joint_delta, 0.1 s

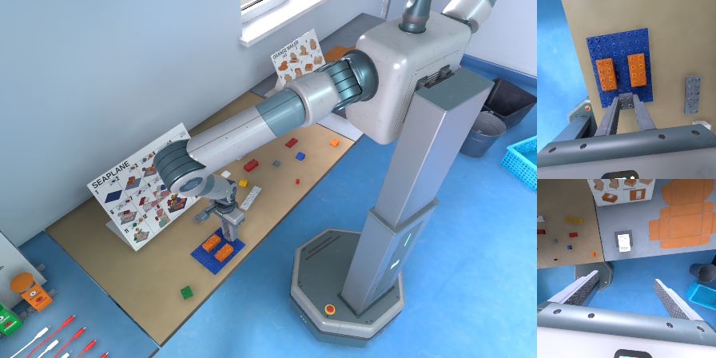R joints -4 124 8 123 121 -75 33, 414 -438 550, 0 0 -100, 0 -100 0, 128. L joints 40 83 -108 115 -142 37 -16, 226 510 30, 0 -1 -100, 97 24 0, 30. Torso joints 887. Base. Camera -468 846 1168, 54 -40 -74, -59 -80 0

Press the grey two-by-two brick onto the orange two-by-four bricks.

R500500500500500500500500 L498502499497500495497490 B500500500
